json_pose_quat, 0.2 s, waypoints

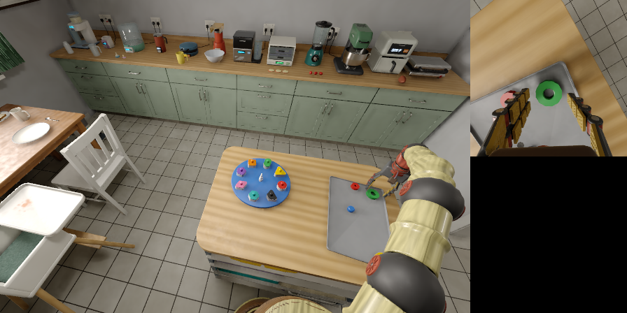R 791 -296 62, 1 0 -100, -38 -92 0, 70. Base. Camera 56 213 916, 62 22 -75, 33 -94 0
{"arm": {"position": [0.791, -0.296, 0.062], "rotation": [0.000, -0.981, 0.196, -0.003], "gripper": 0.070}, "base": [0.000, 0.000, 0.000]}

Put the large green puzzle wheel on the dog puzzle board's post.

{"arm": {"position": [0.791, -0.297, 0.041], "rotation": [0.001, -0.981, 0.196, -0.003], "gripper": 0.050}}
